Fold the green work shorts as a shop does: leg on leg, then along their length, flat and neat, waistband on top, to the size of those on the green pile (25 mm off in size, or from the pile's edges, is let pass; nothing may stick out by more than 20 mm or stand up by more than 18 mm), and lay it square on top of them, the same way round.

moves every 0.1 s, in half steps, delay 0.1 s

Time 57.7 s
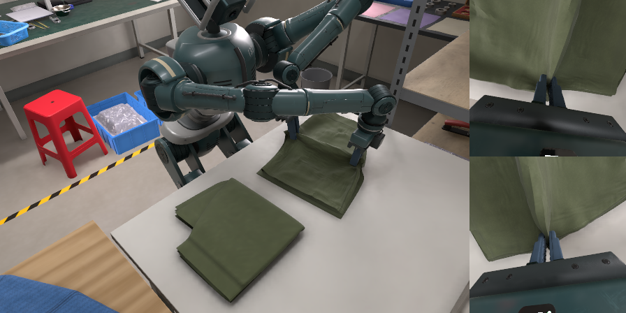C539 R580671445490599507564500577008e510613434 L541672478517598486436500423007e584579522

R502468499 L500466500
R502466499 L500468500
R500466500 L500468500e490482517
R500470500 L500470500e492482516
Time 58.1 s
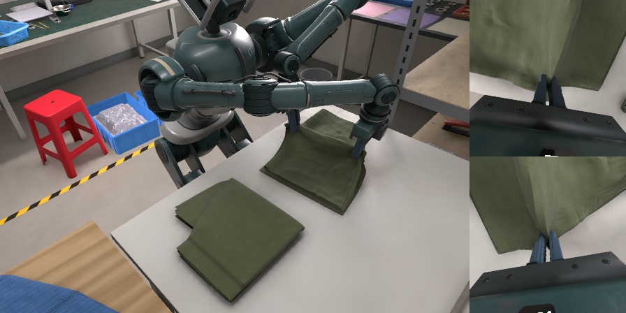C539 R580664445490599508564500577008e510609435 L541664478517598487436500423007e583577526

R502470499 L500470500e494488518
R502472499 L500472500e497494514
R500476500 L500476500
R500478500 L500478500
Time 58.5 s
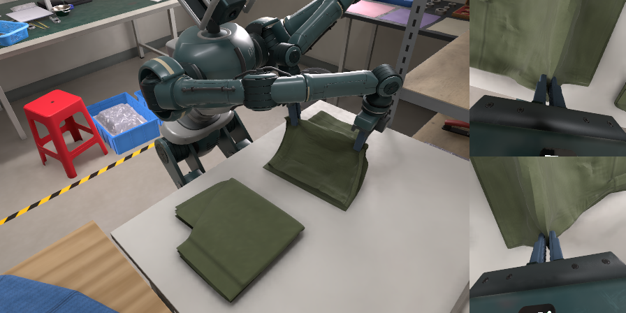C539 R580658445490599508564500577008e510606436 L541658478517598487436500423007e582574530

R499482498 L500482500
R500490500
hold
R502500499
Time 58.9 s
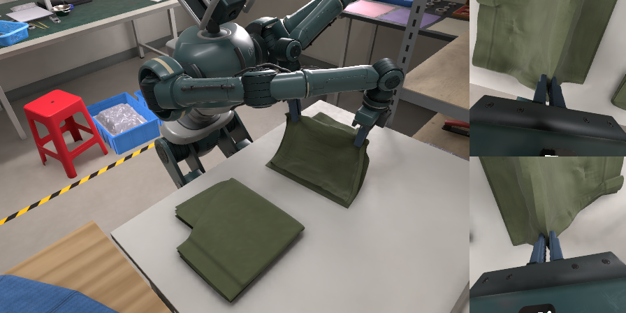C539 R580655445490599508564500577008e510605437 L541655478517598486436500423007e582573532

L498500501
hold
hold
L500498500
R500494500 L500492500
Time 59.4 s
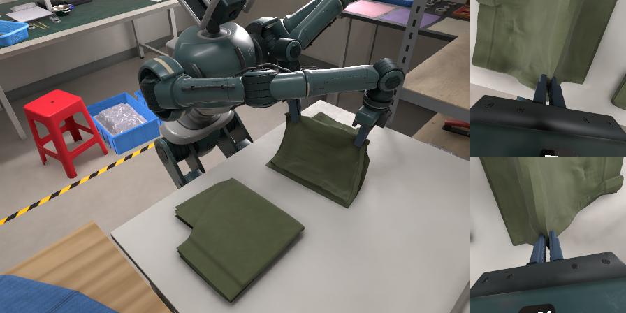C539 R580655445490599508564500577008e510605437 L541655478517598487436500423007e582573532

R500482500e501482502 L500482500e497482499
R500468500e500466500 L500470500e498466496
R500458500e500456500 L498460501e498456496
R500452500e501454502 L498452501e498456501
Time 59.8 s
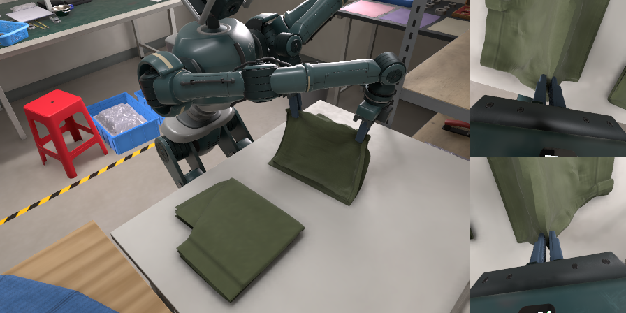C539 R580650445490599508564500577008e510601437 L541650478517598487436500423007e582569532

R500446500e500454504 L500446500e498454505
R500450500e501456502 L500450500e499458503
R499456498e501458502 L500456500e500458500
R499458498e501458502 L500458500e499458498
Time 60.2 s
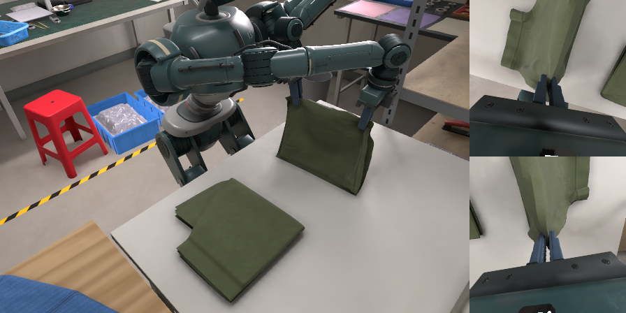C539 R580639445490599508564500577008e510591438 L541639478517598487436501423007e582560533

R500458500e501458502 L500458500e499458498
R500460500e500460500 L498460501e501460497
R500460500e500460500 L498460501e499458498
R500460500e501460502 L501460502e499458498
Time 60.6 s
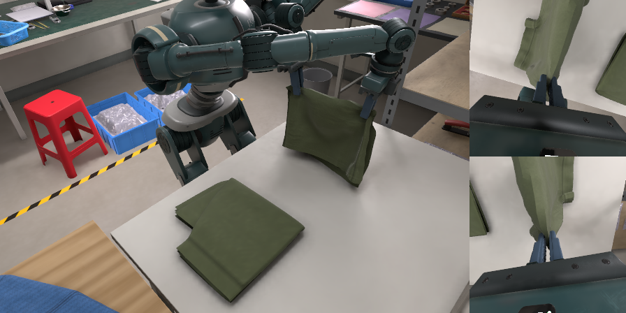C539 R580631445490599508564501577008e510582438 L541631478517598487436500423007e582551533

R500456500e501458502 L501456502e500458500
R500458500e501458502 L500458500e499458498
R500460500e501460502 L498460501e498458496
R500458500e501458502 L500458500e499458498
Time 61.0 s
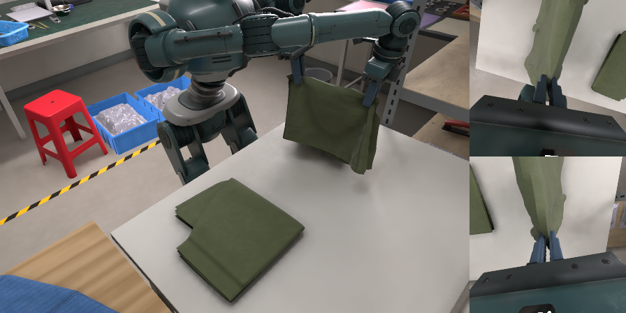C539 R580622445490599508564501577008e510573438 L541622478517598487436501423007e582542533

R500458500e501458502 L500458500e499458498
R500462500e500460500 L500464500e500460496
R500474500e501468497 L498474501e501464491
R499488498e500480496 L498486501
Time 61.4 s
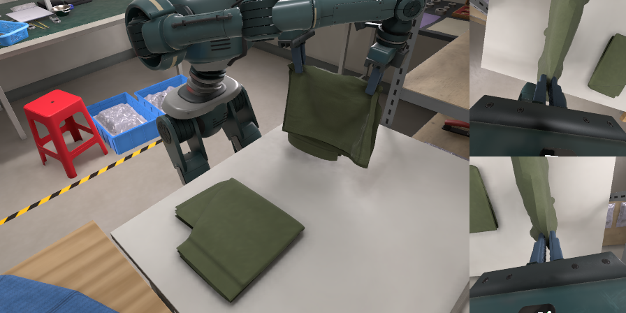C539 R580613445490599507564501577008e510564438 L541614478517598487436500423007e582533533

hold
hold
hold
hold
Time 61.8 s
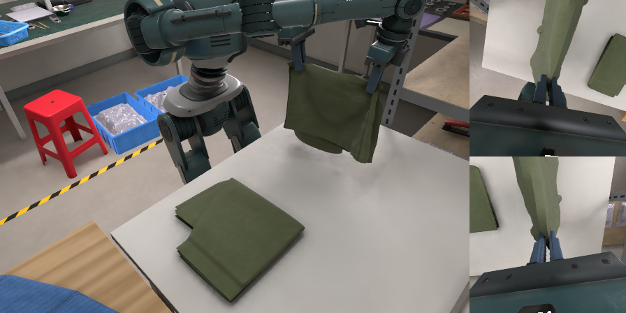C539 R580613445490599508564501577008e510562437 L541613478517598487436500423007e582530532

hold
hold
hold
hold
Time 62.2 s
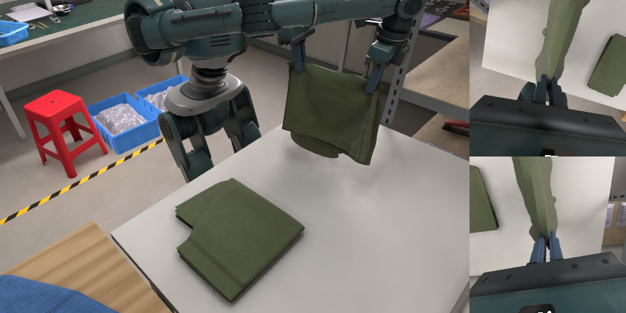C539 R580613445490599508564500577008e510562437 L541613478517598487436500423007e582530532

hold
hold
hold
hold
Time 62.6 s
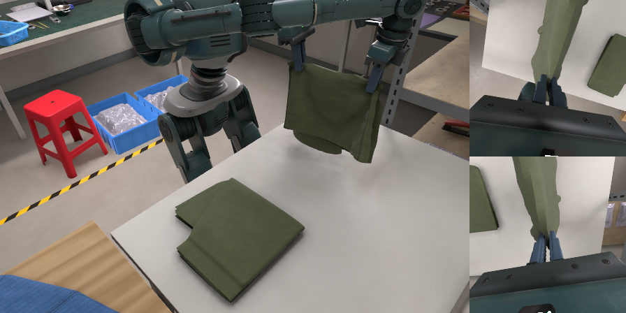C539 R580613445490599508564500577008e510562437 L541613478517598487436500423007e582530532

hold
hold
hold
hold
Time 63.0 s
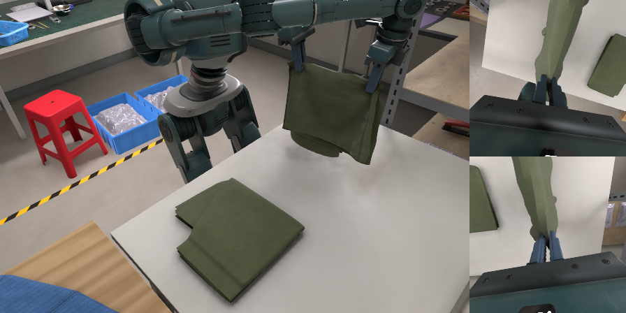C539 R580613445490599508564500577008e510562437 L541613478517598487436500423007e582530532

hold
hold
hold
hold
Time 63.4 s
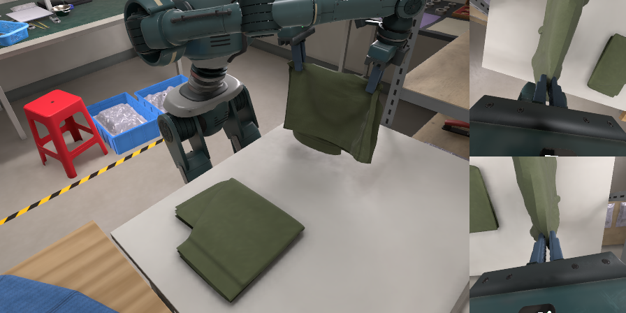C539 R580613445490599508564500577008e510562437 L541613478517598487436500423007e582530532

hold
hold
hold
hold
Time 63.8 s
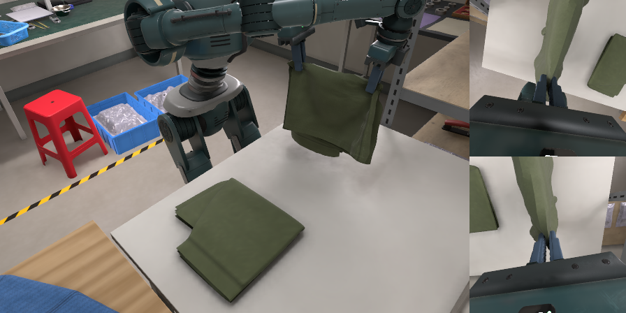C539 R580613445490599508564500577008e510562437 L541613478517598487436500423007e582530532

hold
hold
hold
hold
